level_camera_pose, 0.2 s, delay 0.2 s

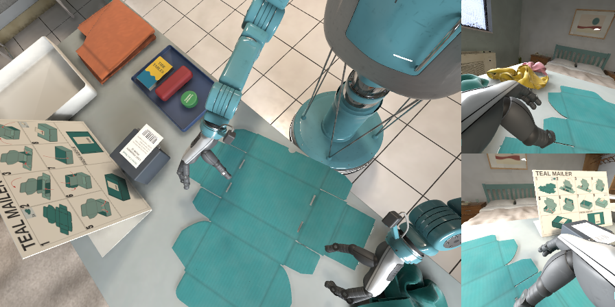R -158 602 119, 15 76 -63, -98 6 -17, 96, tips 15 -12 123, 21 106 124, 4 106 125. L 137 603 -88, -77 63 6, 9 1 100, 58, tips 16 -10 124, 21 -83 125, 4 -84 125. Base. Camera 1463, -15 94 30, 99 15 0
R460651280515576437402506483096t500500500i500500500m500500500 L534651228423563506509501600058t500500500i500500500m500500500 B500500500

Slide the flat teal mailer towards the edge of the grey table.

R460653278515575435401507485096 L535653227422562505507501600044t500493500i500508500m500508500
